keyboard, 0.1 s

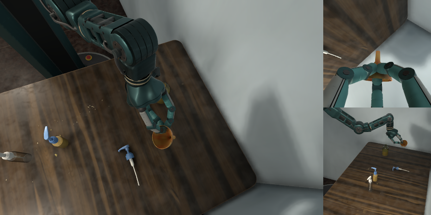R 38 472 119, 45 69 -56, 54 -72 -45, 0, tips 0 -8 152, 6 4 152, -8 5 152. Camera 685, 7 94 34, 100 -7 0

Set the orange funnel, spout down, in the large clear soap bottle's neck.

> d2 r6 w4 k2 q3 j1
